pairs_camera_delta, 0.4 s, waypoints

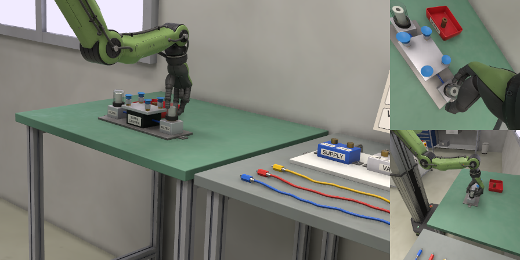R -68 -68 1974, -15 97 -19, 35 24 91, 55, tips 15 12 125, 24 82 126, 6 82 125, -10 40 66. Base. Camera 1354, 4 -97 -25

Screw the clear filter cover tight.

position x=-1 y=+0 z=+1 rotation rx=-6.7 ry=-24.6 rz=-1.8 grip=+1 thumb thumb_x=+0 thumb_y=+0 thumb_z=+0 index index_x=+0 index_y=+0 index_z=+0 middle middle_x=+0 middle_y=+0 middle_z=+0 ring ring_x=+0 ring_y=+0 ring_z=-1 | base forward=+0 left=+0 turn_left=+0.0
